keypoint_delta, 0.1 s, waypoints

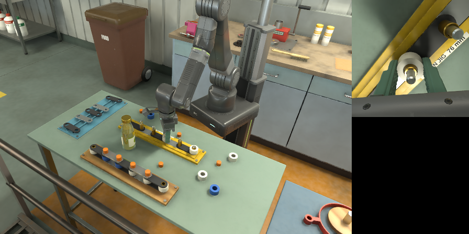R -17 790 891, 0 100 1, -22 -1 97, 34. Base. Camera 1689, 2 61 80, 100 -3 0

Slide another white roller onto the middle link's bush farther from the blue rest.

R500501501504499483496499514 B501499500
